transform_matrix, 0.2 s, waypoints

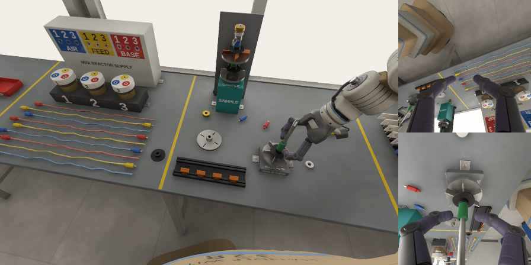R 338 -330 98, 17 38 -91, -91 41 0, 36, tips 0 -28 131, 0 25 131. L 337 308 269, 18 -18 -97, 71 70 0, 33, tips 0 25 146, 0 -25 147. Base. Head -14 52. Camera 92 -19 566, 60 -15 -79, -24 -97 0
right matrix: -0.369 -0.913 0.173 0.338 -0.829 0.408 0.382 -0.330 -0.419 -0.002 -0.908 0.098; gripper: 0.036; thumb: 0.000 -0.028 0.131; index: 0.000 0.025 0.131
left matrix: -0.680 0.710 0.182 0.337 0.686 0.704 -0.184 0.308 -0.259 0.000 -0.966 0.269; gripper: 0.033; thumb: 0.000 0.025 0.146; index: 0.000 -0.025 0.147
base: 0.000 0.000 0.000
head: -0.245 0.906

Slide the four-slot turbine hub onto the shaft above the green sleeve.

right matrix: -0.379 -0.909 0.173 0.332 -0.824 0.416 0.385 -0.353 -0.422 0.004 -0.907 0.126; gripper: 0.038; index: 0.000 0.028 0.131
left matrix: -0.678 0.712 0.186 0.337 0.687 0.703 -0.187 0.309 -0.263 0.001 -0.965 0.269
base: 0.000 0.001 -0.001
head: -0.246 0.903
